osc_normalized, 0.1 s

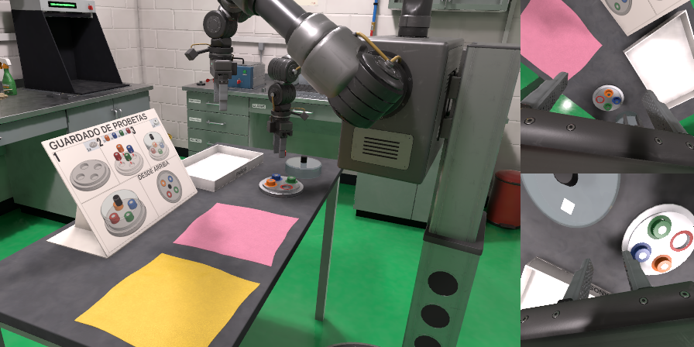R 486 -254 97, 0 0 -100, -76 65 0, 44. L 544 23 311, 1 0 -100, 68 -73 1, 110. Base. Camera -119 960 532, 46 -82 -36, -87 -50 3

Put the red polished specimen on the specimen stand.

[0.055, -0.132, -0.024, 0.000, 0.000, 0.000, 0.10, 0.000, 0.000, 0.000, 0.000, 0.000, 0.000, -1.00, 0.000, 0.000, 0.000]
